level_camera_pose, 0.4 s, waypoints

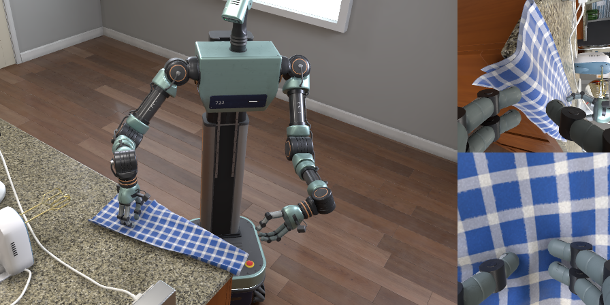R -271 1127 1213, 5 99 -9, -43 -6 -90, 26, tips 0 -22 146, 12 21 146, -12 21 147. L 172 1100 1150, -88 37 -31, -40 -92 1, 22, tips 0 20 145, 12 -19 146, -12 -19 146. Camera 2061, 3 56 83, 100 -6 0
R432782553505599491457494410026t500500500i500500500m500500500 L543775537412537469460408501022t500500500i500500500m500500500

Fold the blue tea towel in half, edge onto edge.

R432780553507599491459494409028t500499500i500501500m500501500 L544779538413539469456411513028t500502500i500497500m500497500
